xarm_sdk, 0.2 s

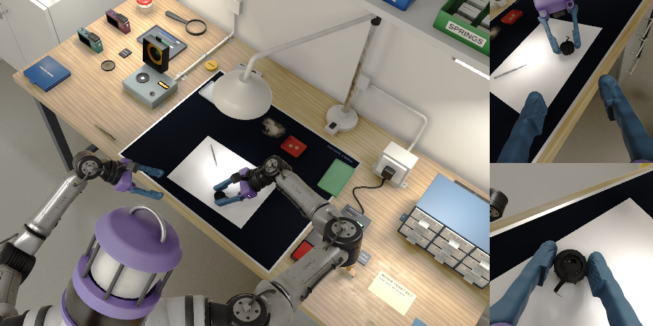R 528 -243 809, 0 79 -61, 100 0 -1, 33. L 527 -59 897, -2 -84 -54, -100 3 0, 60. Camera -236 -170 2169, 54 -10 -84, -10 -99 6
right.set_servo_cartesian([527.6, -243.2, 809.4, -179.4, -52.5, 89.3])
right.set_gripper_position(285)
left.set_servo_cartesian([527.1, -59.4, 897.4, 180.0, -57.3, -91.6])
left.set_gripper_position(510)

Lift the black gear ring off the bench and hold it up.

right.set_servo_cartesian([527.1, -243.0, 799.9, -179.7, -52.0, 89.5])
right.set_gripper_position(211)
left.set_servo_cartesian([532.3, -66.7, 889.7, 180.2, -56.1, -92.0])
